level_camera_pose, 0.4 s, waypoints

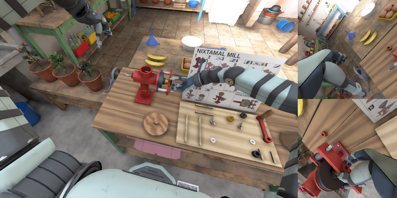R 110 435 411, -97 2 23, 2 100 2, 22, tips 12 24 104, 20 59 105, 5 59 105, -8 36 47. L -184 262 485, 0 100 0, -23 0 -97, 81, tips 13 10 103, 18 -89 104, 3 -89 105, -11 -90 102. Base. Camera 607, 0 82 57, 100 0 0
R527609353403502523502600502022t500500500i500500500m500500500r500500500 L454565371500600500477500403081t500500500i500500500m500500500r500500500 B500500500

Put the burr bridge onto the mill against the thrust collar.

R527608353403502523502600502028t500497500i500503500m500504500
